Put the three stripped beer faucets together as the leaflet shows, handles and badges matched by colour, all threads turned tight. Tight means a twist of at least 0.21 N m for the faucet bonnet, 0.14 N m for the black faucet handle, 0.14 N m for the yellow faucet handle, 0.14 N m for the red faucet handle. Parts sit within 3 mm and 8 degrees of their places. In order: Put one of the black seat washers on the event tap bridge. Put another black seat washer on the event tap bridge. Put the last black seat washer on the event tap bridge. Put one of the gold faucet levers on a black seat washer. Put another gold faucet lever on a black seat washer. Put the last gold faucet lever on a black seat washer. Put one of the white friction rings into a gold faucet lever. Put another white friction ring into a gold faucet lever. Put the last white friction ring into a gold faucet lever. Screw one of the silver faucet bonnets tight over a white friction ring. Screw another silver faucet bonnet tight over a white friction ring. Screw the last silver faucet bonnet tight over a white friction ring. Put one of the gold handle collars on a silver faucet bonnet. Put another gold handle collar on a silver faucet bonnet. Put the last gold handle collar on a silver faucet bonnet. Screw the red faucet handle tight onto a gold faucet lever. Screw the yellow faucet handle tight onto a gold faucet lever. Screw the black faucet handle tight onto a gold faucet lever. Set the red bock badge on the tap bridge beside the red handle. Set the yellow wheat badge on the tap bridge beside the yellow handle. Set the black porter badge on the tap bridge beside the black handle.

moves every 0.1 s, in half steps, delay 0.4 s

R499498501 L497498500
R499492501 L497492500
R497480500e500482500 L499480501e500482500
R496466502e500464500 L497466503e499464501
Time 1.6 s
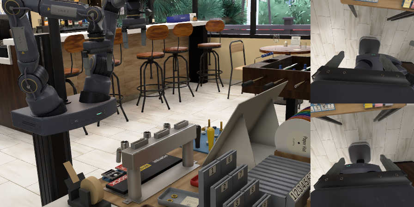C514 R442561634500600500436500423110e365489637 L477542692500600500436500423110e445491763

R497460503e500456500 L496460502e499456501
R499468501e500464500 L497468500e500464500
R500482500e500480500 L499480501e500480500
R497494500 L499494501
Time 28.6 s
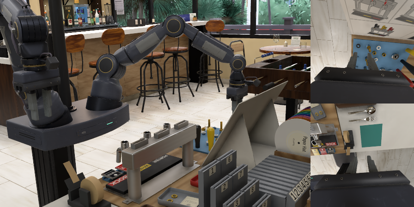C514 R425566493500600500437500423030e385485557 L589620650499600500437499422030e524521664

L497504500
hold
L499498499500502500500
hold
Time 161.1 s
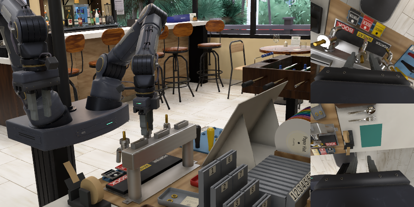C514 R424566493500600500437500423030e385485557 L492602557500600500524500597042e500508627

L500498503500390500500
L499498504500390500500
L500498503500386500500
L500498503500388500500
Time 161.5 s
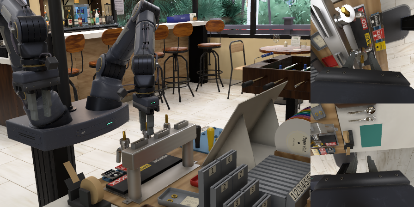C514 R424566493500600500437500423030e385485557 L492602557500600500443500582042e494504625

L500498503500388500500
L499498501500390500500
L499498501500388500500
L500498503500390500500
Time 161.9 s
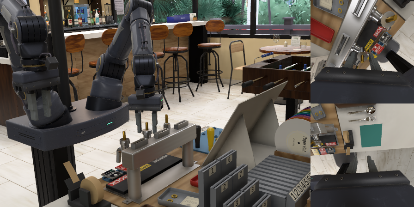C514 R424566493500600500437500423030e385485557 L492602557500600500401500511042e487501623

L499500504500390500500
L499500504500396500460
L500498503499434499460
L500498503499476499460
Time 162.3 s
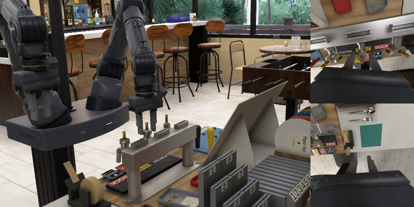C514 R424566493500600500437500423030e385485557 L492602557500600500426500433042e479499621

hold
hold
L500498503500502500469
hold
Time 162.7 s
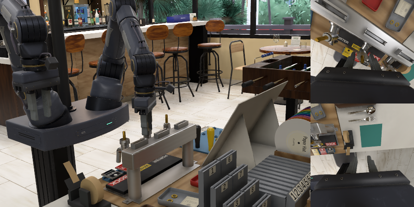C514 R424566493500600500437500423030e385485557 L492602557500600500478500403041e472498619

L500498503500500500500
hold
hold
L499498504500544500500
L499498504500590500500
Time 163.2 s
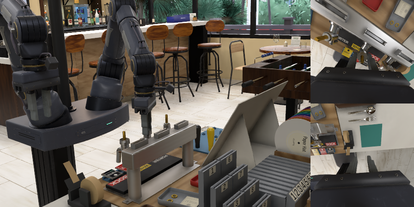C514 R424566493500600500437500423030e385485557 L492602557500600500477500403030e472498619

L499498504500604500500
L499498504500604500500
L500498506501606501500
L500498506501606501500
L500498506500608500500
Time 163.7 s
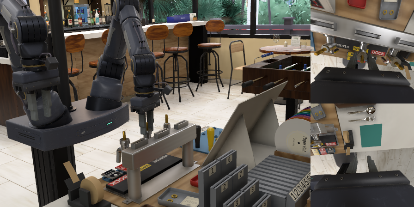C514 R424566492500600500437500423030e385485557 L492602557500600500438500421030e475498620

L500498506500606500500
L500498506500606500500
L502498504500604500500
L502498504500600500500
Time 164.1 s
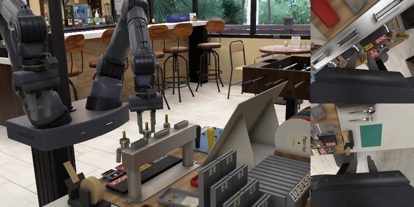C514 R424566492500600500437500423030e385485557 L492602557500600500400500500030e485500623

L502498504500596500500
L502498504500578500500
L500498503499564499500
L500498503499558499500
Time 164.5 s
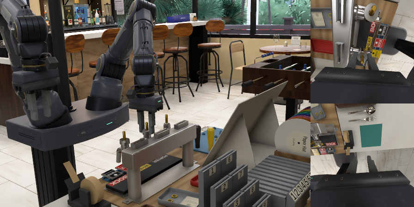C514 R424566493500600500437500423030e385485557 L492602557500600500423500564030e490503625

L497498503500556500500
L499498504500556500500
L499498504500554500500
L499498504500554500500
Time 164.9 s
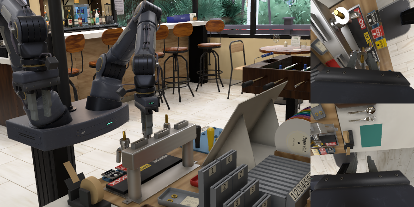C514 R424566493500600500437500423030e385485557 L492602557500600500468500595032e495505626

L499498504500554500500
L499498504500556500500
L499498504500552500500
L499500504500532500500
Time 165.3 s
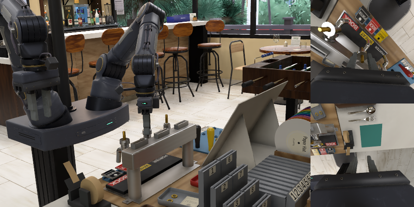C514 R424566493500600500437500423030e385485557 L492602557500600500508500600031e498507627

hold
hold
L502500504500500500511
hold
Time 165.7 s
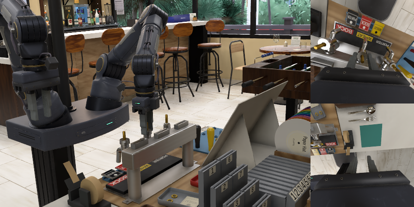C514 R424566493500600500437500423030e385485557 L492602557500600500544500590032e501509628

hold
hold
L499498501
hold
hold
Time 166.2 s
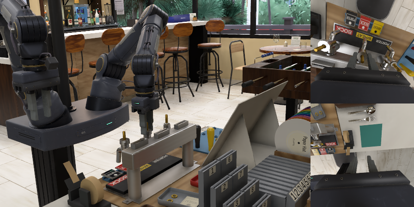C514 R424566493500600500437500423030e385485557 L492602557500600500546500589033e501509628

hold
L500480503
L500460506
L504442511500490500500
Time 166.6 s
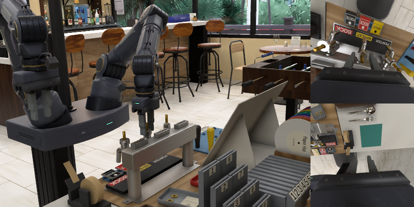C514 R424566493500600500437500423030e385485557 L492602557500600500546500589042e501509628

L510432522500472500500
L523444544500438500500
L531466565500410500500
L537480576500394500500
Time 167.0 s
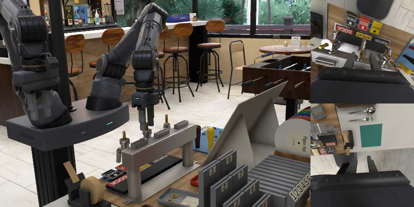C514 R424566493500600500437500423030e385485557 L492596558500600500545500589042e501508629

L539488577500394500500
L540496575500396500500
L542500577500394500500
L540502578501392501500
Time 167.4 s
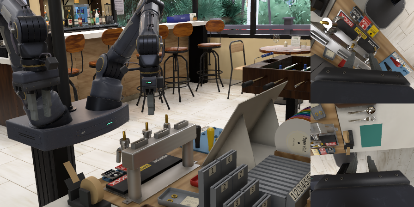C514 R424566493500600500437500423030e385485557 L498586568500600500494500600042e498499639

L537504578501392501500
L537508576500394500500
L539512577500392500500
L539514574500394500500
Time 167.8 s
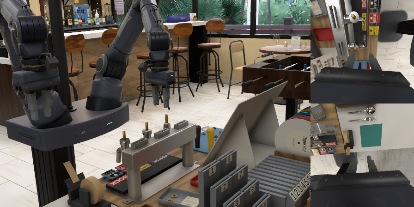C514 R424566493500600500437500423030e385485557 L506586585500600500424500565042e494491652

L539518574500394500500
L537520576501394501500
L539524574501394501500
L537528570500394500500
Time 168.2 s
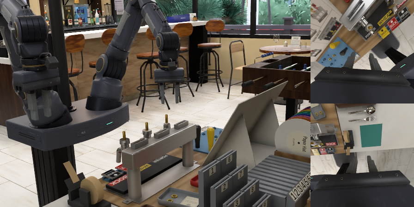C514 R424566493500600500437500423030e385485557 L515588601500600500401500489042e489487661

L534532570501394499500
L532536566501396499500
L531544565500394500500
L529554558500392500500
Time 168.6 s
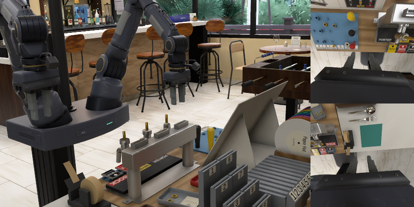C514 R424566493500600500437500423030e385485557 L523593617499600500440499420042e487485666

L526566549500396500500
L516580533500420500500
L507592517500446500500
L502594507501474499500
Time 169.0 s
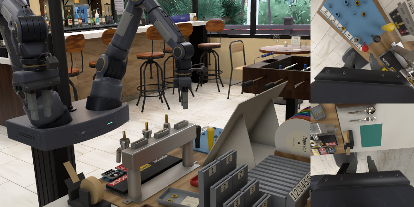C514 R424566493500600500437500423030e385485557 L531604632500600500526500403042e490487664

L500586503
L499564501499500499500
L499536501
L499514501
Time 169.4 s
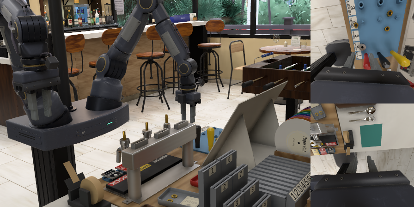C514 R424566493500600500437500423030e385485557 L533621637499600500565501424042e498493656

hold
hold
hold
hold
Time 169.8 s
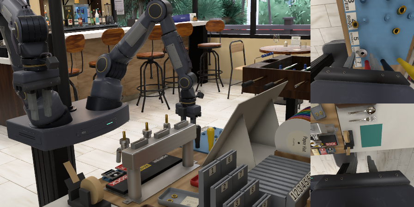C514 R425566493500600500437500423030e385485557 L533633637500600500565500424042e506502650

L497500500
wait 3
L499508501
L499520501
L500524500
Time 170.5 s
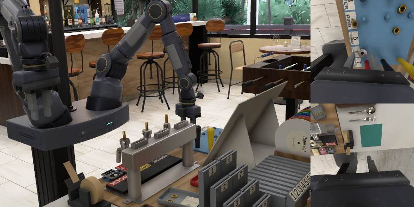C514 R424566493500600500437500423030e385485557 L533633637500600500565500424042e507502650

L500520500
L499514501
L499508501
hold
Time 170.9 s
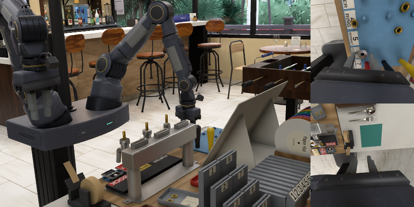C514 R424566493500600500437500423030e385485557 L533636637500600500565500424042e508504649

hold
L500498503500500500460
L500498503500500500460
L499500501500500500460
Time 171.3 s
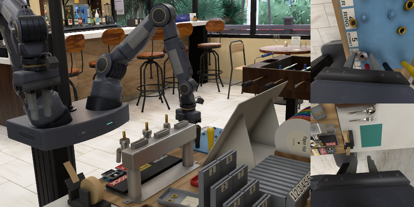C514 R424566493500600500437500423030e385485557 L533639637500600500565500424042e510506648

L499500501500500500461
hold
hold
hold
hold
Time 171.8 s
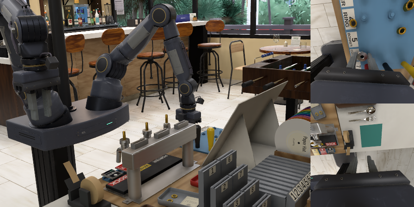C514 R424566493500600500437500423030e385485557 L533639637500600500565500424031e510506648

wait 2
L499480501
L499456501
L499422501
L497394500
L496386496500498500500
L492392488500492500500
L482402460500476500500
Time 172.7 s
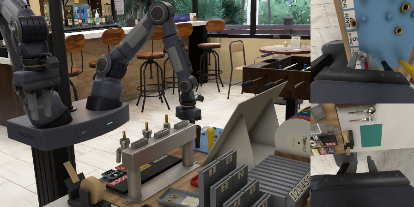C514 R425566493500600500437500423030e385485557 L533635637500600500565500424031e508503649

L470408428501460501500
L460422406501452501500
L455432397500450500500
L451440390500448500500
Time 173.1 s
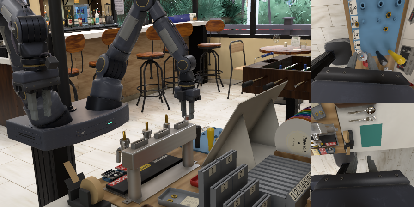C514 R424566493500600500437500423030e385485557 L533612635500600500567500426031e492489658

L449446388500448500500
L447454384499450501500
L451466390497452500500
L457484401499456499500
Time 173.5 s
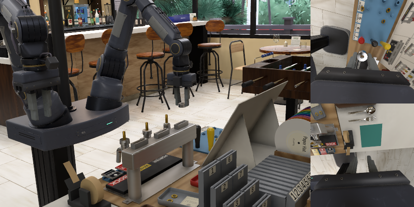C514 R424566493500600500437500423030e385485557 L525594616500600500588500452031e479484654

L464500417500464500500
L477514450499478501500
L490520481497490500500
L497514497
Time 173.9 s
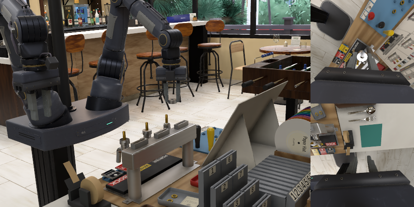C514 R424566493500600500437500423030e385485557 L515584591500600500599500488031e470484641

hold
hold
hold
hold
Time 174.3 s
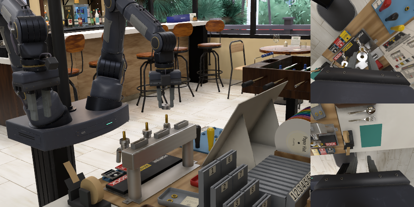C514 R424566492500600500437500423030e385485557 L509586578500600500600500507031e467488631

hold
L502498504
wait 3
L499510504
L499520504
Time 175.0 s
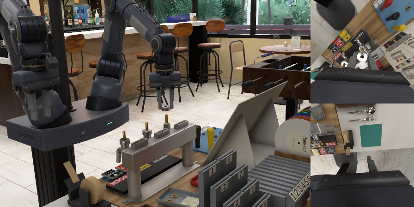C514 R424566493500600500437500423030e385485557 L509587578500600500600500507031e467488631

L499528504
L499532504
L500534503
L500534503
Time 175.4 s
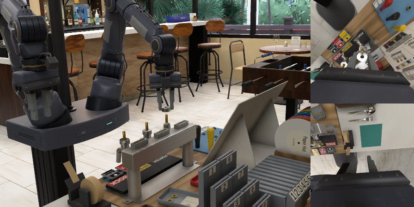C514 R424566493500600500437500423030e385485557 L509589579500600500600500507031e467488631

L500530503
L499524501
L499514501
L500506503
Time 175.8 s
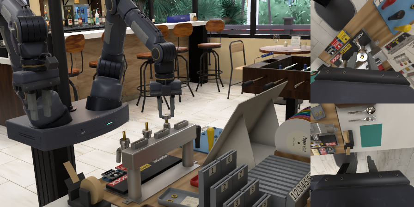C514 R424566493500600500437500423030e385485557 L509596579500600500600500507031e468490628

hold
hold
L500502503500546500500
L500502503500594500500
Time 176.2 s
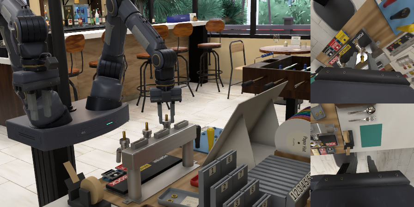C514 R424566493500600500437500423030e385485557 L509601579500600500600500507030e469492625

L500502503500612500500
L500502503500610500500
L500502503500612500500
L500502503500610500500
L499502504500614500500
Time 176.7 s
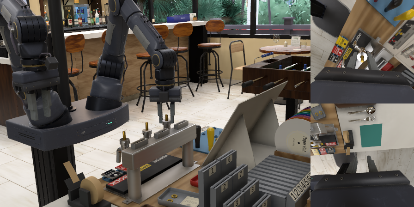C514 R424566493500600500437500423030e385485557 L510601579500600500596500473030e473492627

L499502504500612500500
L499502504500612500500
L499502504500612500500
L499502504500612500500
